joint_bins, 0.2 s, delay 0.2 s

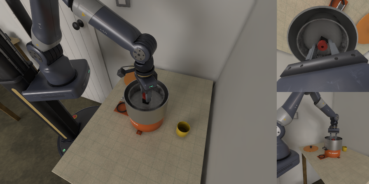R joints 25 42 79 0 59 -45, 511 -210 169, 1 0 -100, -34 94 -1, 41. Torso joints 524. Camera 493 -596 621, -2 67 -74, 100 -4 -6

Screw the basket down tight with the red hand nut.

128 128 129 128 127 111 1 128
